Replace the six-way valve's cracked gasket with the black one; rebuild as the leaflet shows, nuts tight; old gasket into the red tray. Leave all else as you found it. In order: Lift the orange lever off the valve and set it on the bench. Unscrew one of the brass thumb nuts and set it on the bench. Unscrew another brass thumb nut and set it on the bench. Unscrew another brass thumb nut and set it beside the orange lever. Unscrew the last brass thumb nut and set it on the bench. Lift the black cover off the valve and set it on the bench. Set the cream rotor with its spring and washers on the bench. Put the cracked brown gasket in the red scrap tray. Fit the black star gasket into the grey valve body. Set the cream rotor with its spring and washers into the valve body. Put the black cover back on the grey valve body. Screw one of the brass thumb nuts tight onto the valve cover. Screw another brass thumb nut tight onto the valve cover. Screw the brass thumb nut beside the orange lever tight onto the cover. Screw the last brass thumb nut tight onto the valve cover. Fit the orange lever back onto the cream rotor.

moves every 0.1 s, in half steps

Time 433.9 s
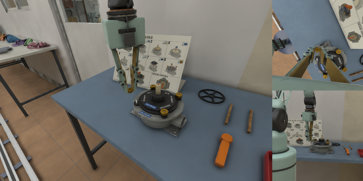C533 R489567365500600499596500528022e445378334

R480536544503568499500
R481538542503570499500
R479540541502572501500
R481542537502572501500
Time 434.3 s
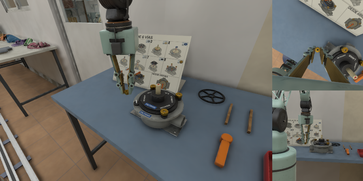C533 R484576374500600499597500475022e447383344

R484546535503574499500
R487542525503574499500
R492538516503574499500
R495530506502562501500
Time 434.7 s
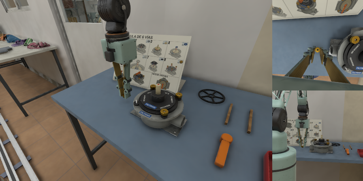C533 R482585380500600499568499427022e450390352

R499520502502542501500
R500508500502524501500
hold
hold
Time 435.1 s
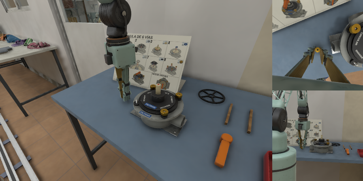C533 R481588380499600500551500414022e451392353

hold
R500508500
R500516500
R502520501
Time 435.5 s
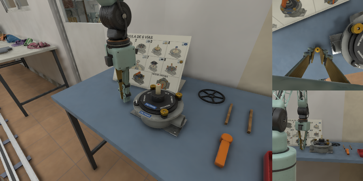C533 R481590380499600500551500414022e452394354

R500516500498502499517
R500510500
R500504500501500498500
hold
